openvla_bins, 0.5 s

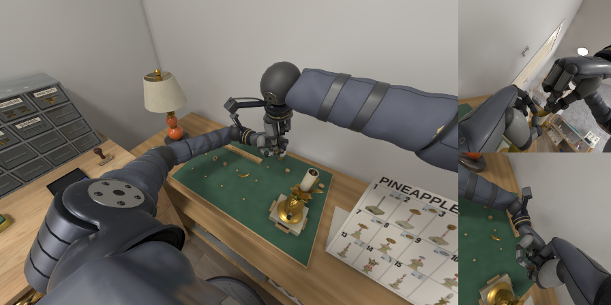R 136 -23 489, 24 82 52, 10 -56 82, 0, tips 15 37 124, 16 53 126, 6 43 72, -10 40 64, -22 39 58. L 159 7 515, 20 71 -68, -92 37 11, 0, tips 18 -35 106, 20 -54 109, 7 -43 68, -10 -41 61, -22 -40 55. Base. Camera 612, 0 -70 -71

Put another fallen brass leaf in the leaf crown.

128 128 128 128 128 128 0 128 128 128 128 128 128 128 128 128 128 128 128 128 128 128 128 128 128 128 128 128 32 128 132 128 126 119 128 128 128 131 128 128 130 128 128 130 128 128 128
